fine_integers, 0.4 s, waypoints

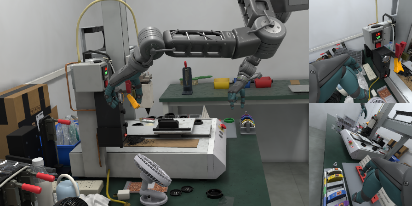R 285 -223 114, -6 15 -99, 27 95 13, 41, tips 15 8 124, 15 85 125, 7 43 74, -10 40 66. L 230 690 367, 16 -29 -94, -88 -48 0, 60, tips 15 -9 125, 21 -84 125, 5 -84 125, -13 -85 122. Base. Camera -540 1524 629, 60 -76 -24, -79 -61 -7
28544,-22264,11384,-4090,-30291,-2134,4106,1469,805,12431,1481,8503,12547,668,4318,7435,-984,4004,6566,22994,69007,36729,25239,-15043,4270,5961,1471,-927,12458,2108,-8383,12515,452,-8393,12509,-1271,-8497,12171,0,0,0

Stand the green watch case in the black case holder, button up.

33520,-26358,11272,-10394,-26816,-2391,4101,1474,802,12431,1438,8511,12527,665,4322,7390,-986,4012,6552,23001,69016,36737,25242,-15047,4267,5996,1496,-940,12460,2105,-8400,12515,451,-8411,12512,-1280,-8530,12173,-11,21,0
